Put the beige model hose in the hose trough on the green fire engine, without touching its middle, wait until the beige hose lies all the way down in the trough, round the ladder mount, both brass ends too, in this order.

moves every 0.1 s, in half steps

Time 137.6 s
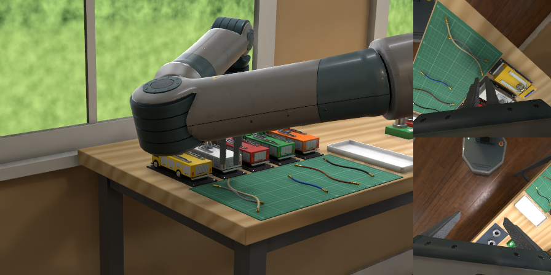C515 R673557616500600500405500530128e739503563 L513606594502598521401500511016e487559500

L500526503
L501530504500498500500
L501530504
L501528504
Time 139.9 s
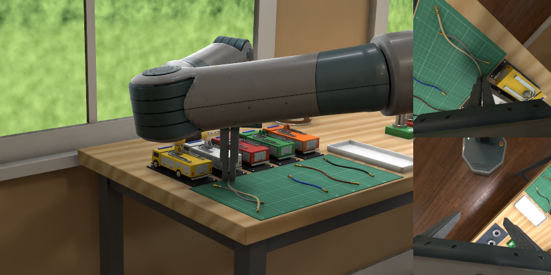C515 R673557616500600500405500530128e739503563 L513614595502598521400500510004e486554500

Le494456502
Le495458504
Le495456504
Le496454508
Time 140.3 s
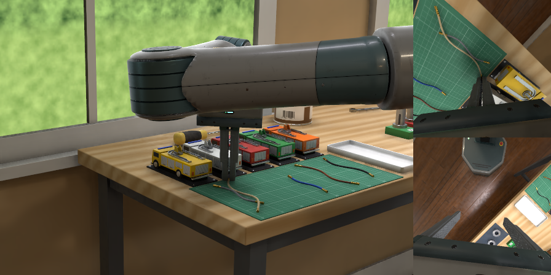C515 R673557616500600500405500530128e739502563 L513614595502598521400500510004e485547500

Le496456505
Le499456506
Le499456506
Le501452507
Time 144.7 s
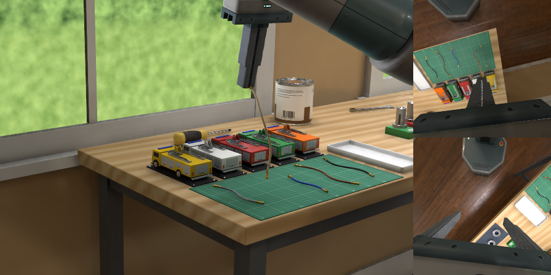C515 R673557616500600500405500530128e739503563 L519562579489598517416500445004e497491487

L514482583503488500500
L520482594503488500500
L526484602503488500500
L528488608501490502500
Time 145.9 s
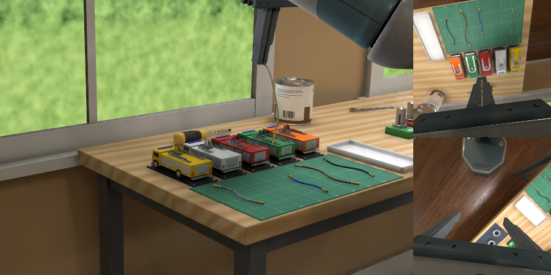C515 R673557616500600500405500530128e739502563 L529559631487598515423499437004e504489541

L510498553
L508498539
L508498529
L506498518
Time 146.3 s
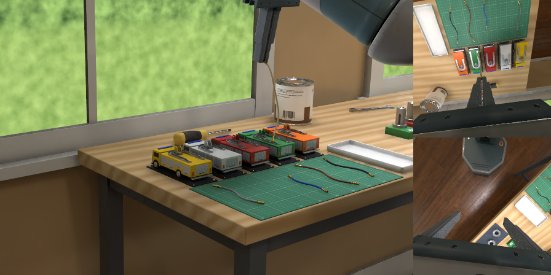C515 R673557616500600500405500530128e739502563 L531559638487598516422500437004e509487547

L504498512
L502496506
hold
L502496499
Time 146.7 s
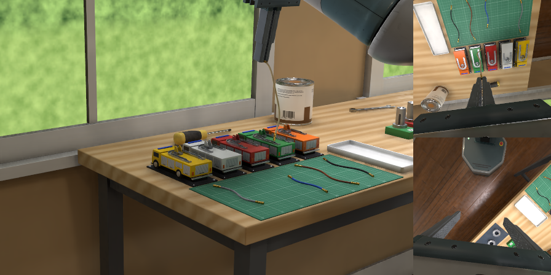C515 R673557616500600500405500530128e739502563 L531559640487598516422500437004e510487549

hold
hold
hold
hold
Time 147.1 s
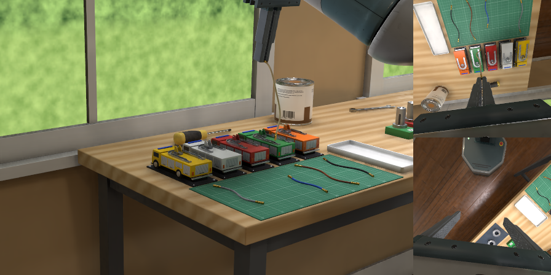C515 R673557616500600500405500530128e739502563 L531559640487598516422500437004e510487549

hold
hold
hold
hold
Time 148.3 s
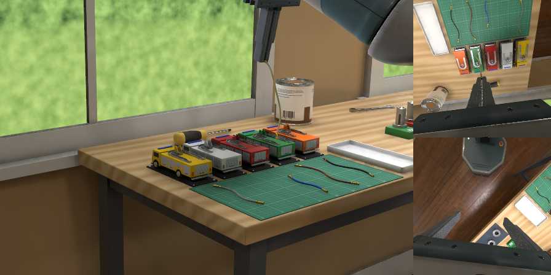C515 R673557616500600500405500530128e739502563 L531559640487598516422500437004e510487549

hold
hold
L503498498
L504500499
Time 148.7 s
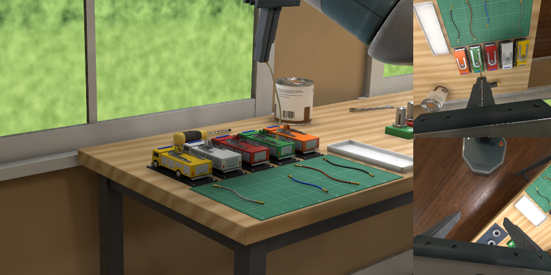C515 R673557616500600500405500530128e739502563 L531559640487598516422500437004e510487549

L506500498
L506502498
L506502498
L504504499
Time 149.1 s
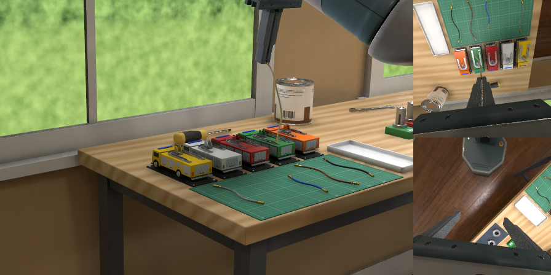C515 R673557616500600500405500530128e739502563 L532560640487598516422500437004e510487549

L503506498
L502506499
L500508497
L500508497
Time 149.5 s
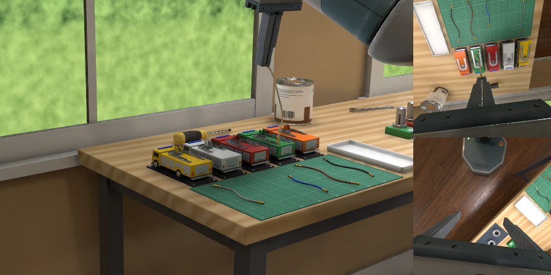C515 R673557616500600500405500530128e739502563 L532562641487598516422500437004e510487550

L500508497
L499508496
L495508496
L489510496
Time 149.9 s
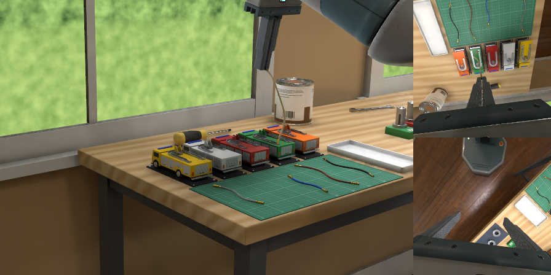C515 R673557616500600500405500530128e739502563 L531564640487598516422500437004e509488550

L480508498
L472508496501500502500
L465508497
L460510498
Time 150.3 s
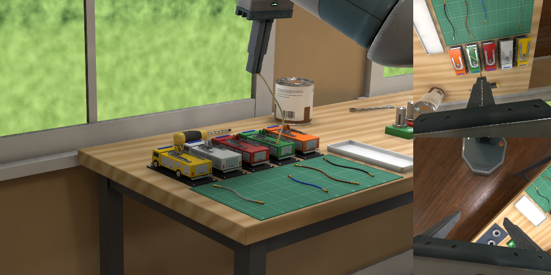C515 R673557616500600500405500530128e739502563 L526566640487598517422500437004e507491549

L460512501
L458514502
L458516505
L457518503
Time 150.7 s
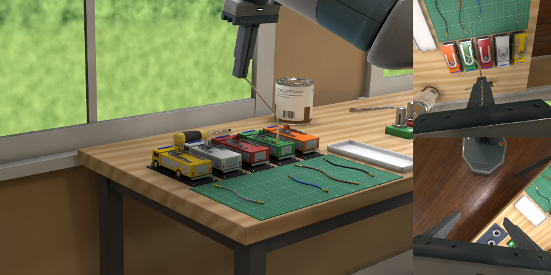C515 R673557616500600500405500530128e739502563 L518569641487598517422500437004e505495548

L457520500
L458520497
L459524496
L462526499
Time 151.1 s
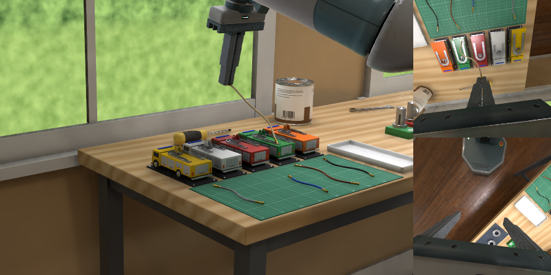C515 R673557616500600500405500530128e739502563 L510574642487598517422500437004e502499547

L468528505
L473530511
L475532517
L479534522
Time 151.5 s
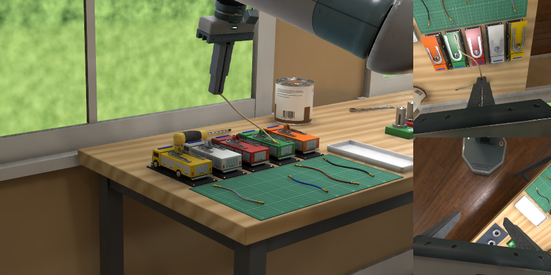C515 R673557616500600500405500530128e739502563 L505580644487598516422500437004e501503549

L482536522
L488534524
L494532528
L500526533
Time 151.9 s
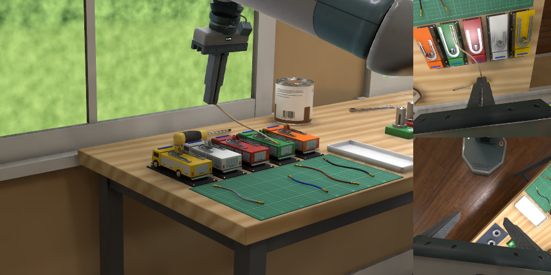C515 R673557616500600500405500530128e739502563 L503586649486598516422500437004e503505554

L507522535
L515516536
L518514537
L521510534
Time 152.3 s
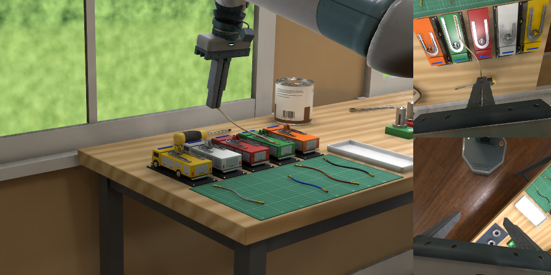C515 R673557616500600500405500530128e739502562 L505590656486598516422499437004e508504561

L522506528
L521502524
L519500518
L515498513
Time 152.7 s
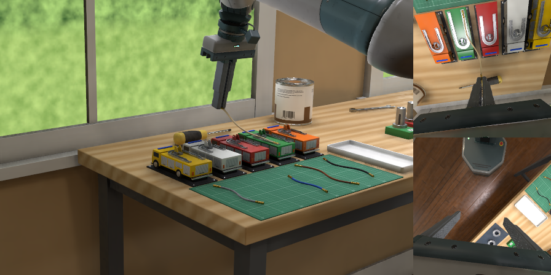C515 R673557616500600500405500530128e739502562 L508591661486598516422500437004e513504566

L512498509
L508496504
hold
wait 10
L502496496500502500500
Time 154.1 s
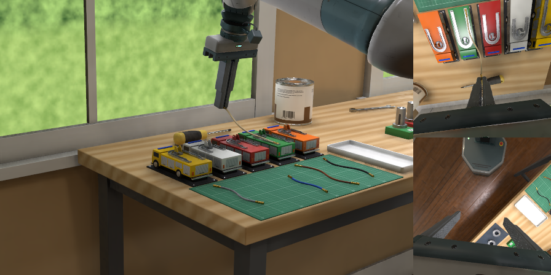C515 R673557616500600500405500530128e739502562 L510591662486598517422500437004e514503568

L504496499501506502500
L510496503502508503500
L515496506505514504500
L520496510508518504500
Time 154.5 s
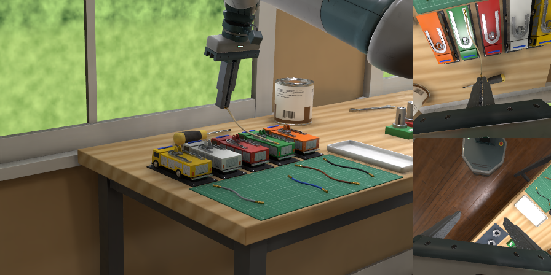C515 R673557616500600500405500530128e739502562 L511591663486597519419499441004e514503568

L525496513509526505500
L531496514509530505500
L537496515511536504500
L538498513511538504500
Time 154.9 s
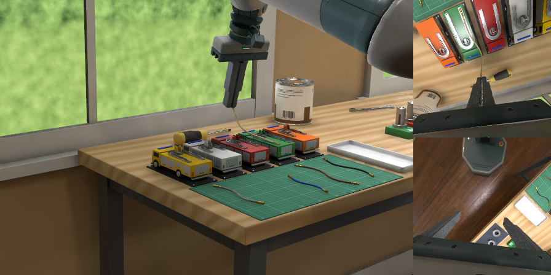C515 R673557616500600500405500530128e739502562 L515591666486596525411500454004e513503566

L540498512510542503500
L540498512507542502500
L539498511503542500500
L539500508502542499500
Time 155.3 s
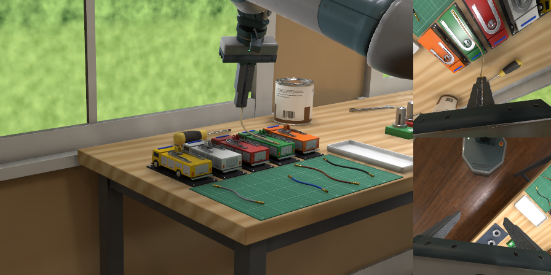C515 R673557616500600500405500530128e739502562 L522591669493594533402500481004e511505565

L539502505499542498500
L540504502497542500500
L540504499497542500500
L542504495497542500500
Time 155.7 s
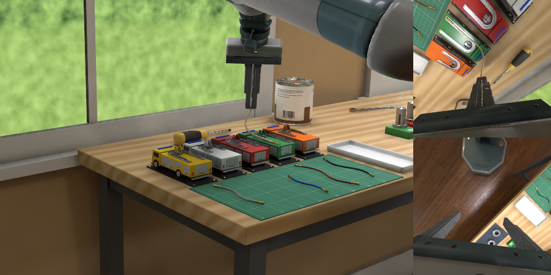C515 R673557616500600500405500530128e739502562 L529593670502595532400500507004e511508567

L542504493497542500500
L543502490498542501500
L546502487500542500500
L548500483502542499500
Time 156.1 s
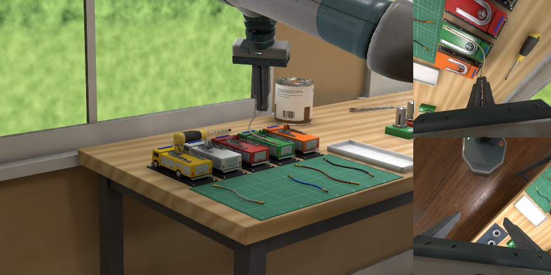C515 R673557616500600500405500530128e739502563 L537594669510595530405500532004e511509568

L547500479502542499500
L543500474503542498500
L540500469503542498500
L537500466503542498500
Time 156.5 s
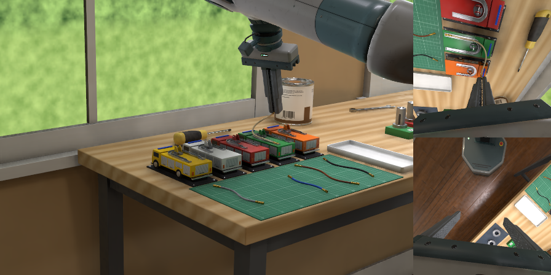C515 R673557616500600500405500530128e739502563 L544594666517595528415500553004e509512566

L536500465502542499500
L533500464500542497500
L529502465500542497500
L524502466500542497500
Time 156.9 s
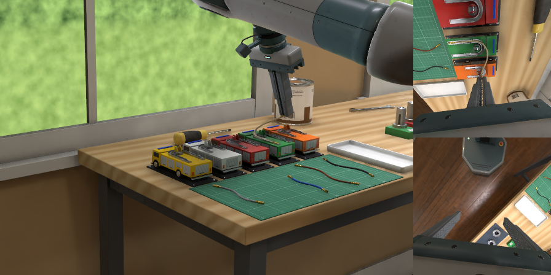C515 R673557616500600500405500530128e739502563 L550595660526594523434500575004e507515564

L519506465502542499500
L517504467500542500500
L514506466500542500500
L513506467500542500500
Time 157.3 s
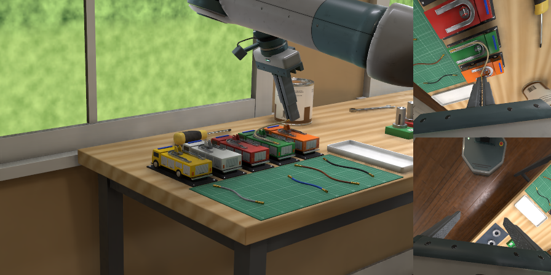C515 R673557616500600500405500530128e739502562 L553596655531594516453500588004e506517564

L508506468500542500500
L507504469499542498500
L505504468499544498500
L504504466500544500500
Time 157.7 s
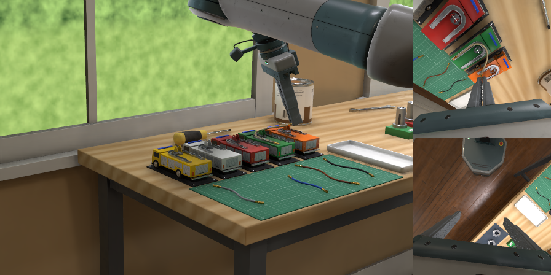C515 R673557616500600500405500530128e739502563 L554598649535594506481501598004e506518564

L499504466502538499500
L495504464500532497500
L488506461501522494500
L482508463502514493500
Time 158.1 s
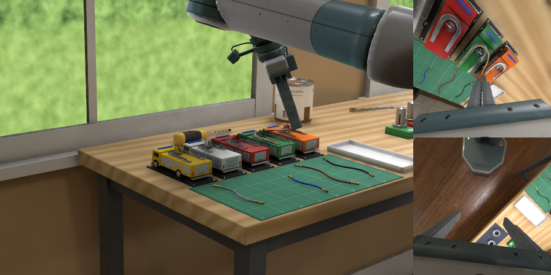C515 R673557616500600500405500530128e739502563 L554599643537593499502500600004e505520563

L476508463503506490500
L475506464503502490500
L478504469503502490500
L484502472502504493500
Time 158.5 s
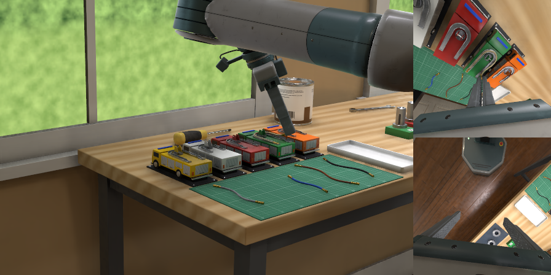C515 R673557616500600500405500530128e739502563 L549601637542591500505498600004e499526555

L488500479498510497500
L494498482492514499500
L497498487481520502500
L501496492475522504500
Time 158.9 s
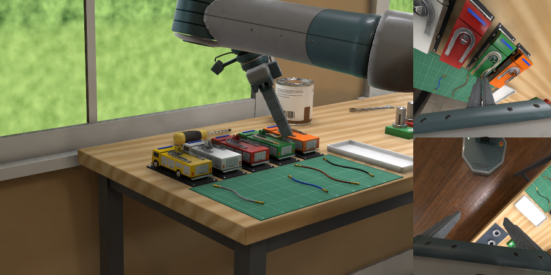C515 R673557616500600500405500530128e739502562 L548601634544590495511500599004e500526557

L508496497478514504500
L513498500482500503500
L514500502487490503500
L515500503491484502500
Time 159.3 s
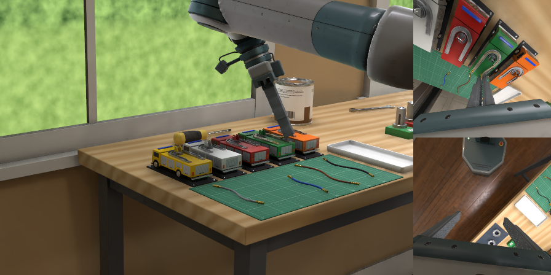C515 R673557616500600500405500530128e739502563 L549601635541589480516515598004e507521566

L514502505493484501500
L512502503494488499500
L508500501497504500500
L505496496500522500500
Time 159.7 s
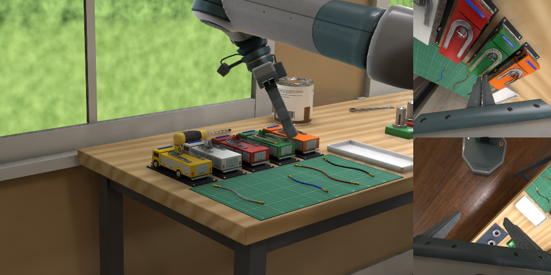C515 R673557616500600500405500530128e739502562 L551602636543588479510518598004e508520568

L501496494500536500500
L498498494500540500500
L498498494498544501500e548486549
L498498494500544503500
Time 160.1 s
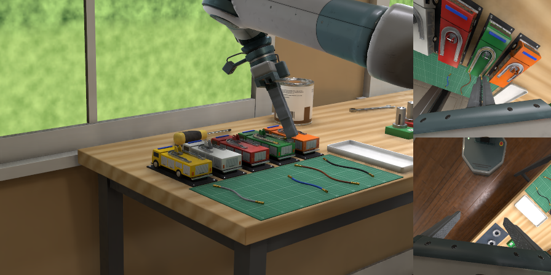C515 R673557616500600500405500530128e739502562 L551602635538588471529518594004e514519574

L498496494501544502500
L498496494501542502500
L497496492504538499500
L497498492510536500500
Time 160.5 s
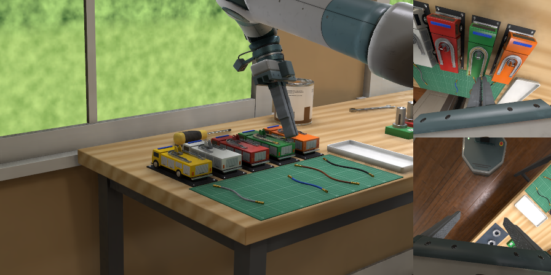C515 R673557616500600500405500530128e739502562 L550602635527588462555518581004e519517579

L498500491518532497500e495484491
L497498492524528494500e484480479
L498498491524522492500e476486473
L497500492519518492500
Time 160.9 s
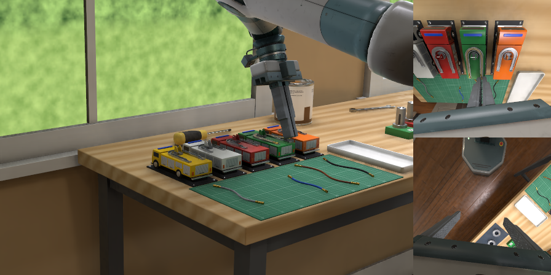C515 R673557616500600500405500530128e739502562 L549602634523592468570507571004e516514575

L499500496514512495500
L499498496508506497500
hold
L502496496502502499500
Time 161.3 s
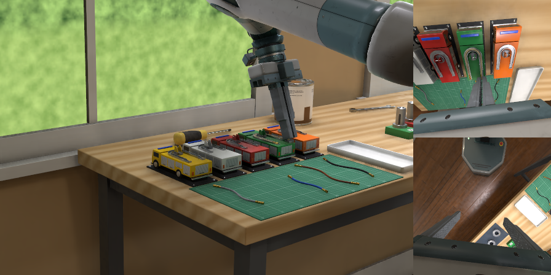C515 R673557616500600500405500530128e739502562 L549603633524593473573501568004e513515572

hold
hold
L500498497
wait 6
L502498499501500502500
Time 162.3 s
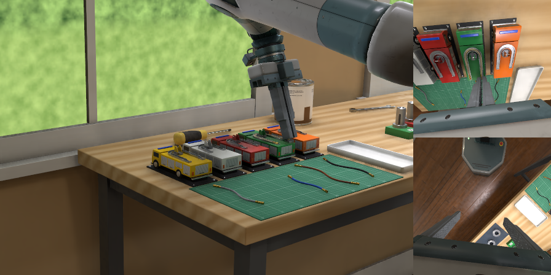C515 R673557616500600500405500530128e739502562 L549603633524593473574500567004e513515572

hold
L502498499504504502500
L502498499504506502500
L502500499505508504500
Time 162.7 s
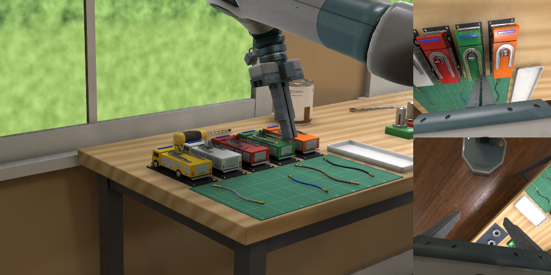C515 R673557616500600500405500530128e739502562 L549603634523594474575500566004e513514571

L502502499506506505500
L503502498508504507500
L503502498506500505500
L502500496505500504500
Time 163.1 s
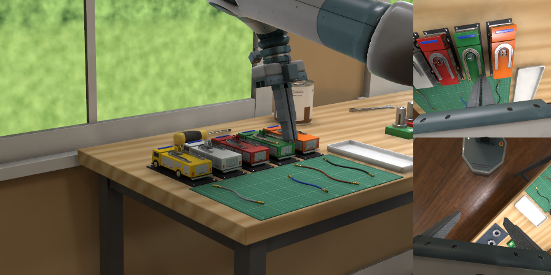C515 R673557616500600500405500530128e739502562 L549604634519595477577500564004e512514571

hold
hold
L500498497
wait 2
L500498497500500500510
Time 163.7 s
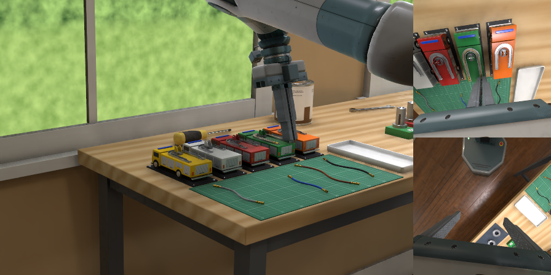C515 R673557616500600500405500530128e739502562 L549604634519596478577500564004e512514570

hold
hold
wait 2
L502494499
L502490499
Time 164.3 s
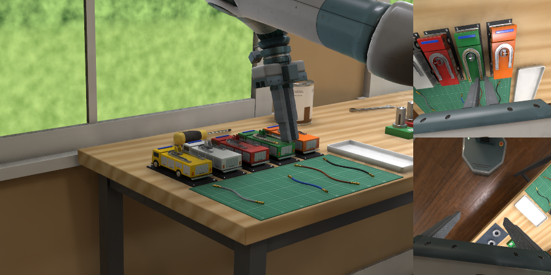C515 R673557616500600500405500530128e739502562 L549604634519596478577500564014e512514570

L500482497
L502474496
L502464496501500502500
L504458495
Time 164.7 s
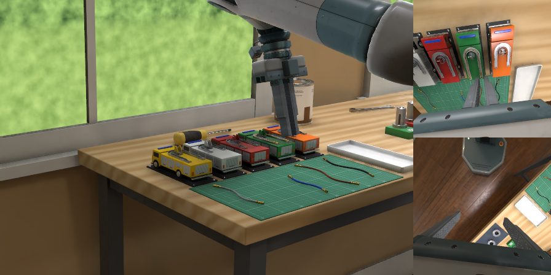C515 R673557616500600500405500530128e739502562 L549601634519596478577500564014e512513569

L505454494502500503500
L505450491505500504500
L509446488508500507500
L509444485509500508500
